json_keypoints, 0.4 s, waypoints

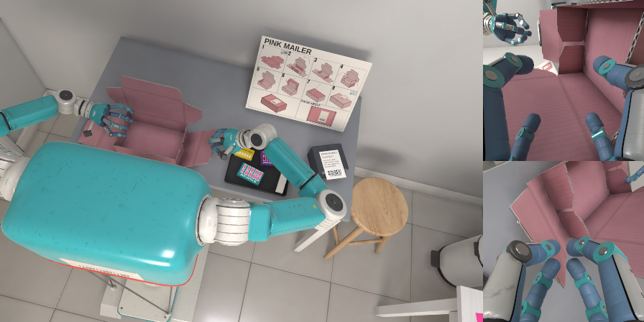R 368 -174 146, 9 72 -69, 93 19 32, 14, tips 0 -14 124, 13 0 123, 0 14 123, -14 0 123. L 389 148 109, -4 -97 -25, -70 20 -68, 76, tips 0 45 124, 45 0 123, 0 -45 123, -43 0 123. Base. Camera -205 -261 1256, 43 -2 -90, 18 -98 10
{"right": {"points": [357.4, -260.2, 229.3, 351.8, -177.5, 140.9, 383.5, -170.9, 151.6], "thumb": [0.0, -13.8, 123.7], "index": [13.1, 0.0, 123.3], "middle": [0.0, 13.6, 123.2], "ring": [-14.0, 0.0, 123.1]}, "left": {"points": [393.7, 264.5, 138.3, 355.4, 157.9, 76.0, 423.0, 138.7, 141.8], "thumb": [0.0, 44.8, 123.5], "index": [44.9, 0.0, 123.3], "middle": [0.0, -44.8, 123.2], "ring": [-43.2, 0.0, 123.2]}, "base": [0.0, 0.0, 0.000]}

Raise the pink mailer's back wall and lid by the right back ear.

{"right": {"points": [353.5, -301.6, 141.7, 346.0, -196.5, 81.8, 371.5, -188.1, 103.3], "index": [13.5, 0.0, 123.4], "middle": [0.0, 14.1, 123.4], "ring": [-13.8, 0.0, 123.1]}, "left": {"points": [396.0, 266.3, 130.6, 357.0, 159.4, 69.1, 426.0, 140.5, 134.2], "thumb": [0.0, 45.0, 123.8], "index": [44.2, 0.0, 122.6], "middle": [0.0, -45.0, 123.7], "ring": [-64.2, 0.0, 120.2]}, "base": [-0.1, 0.0, 0.000]}
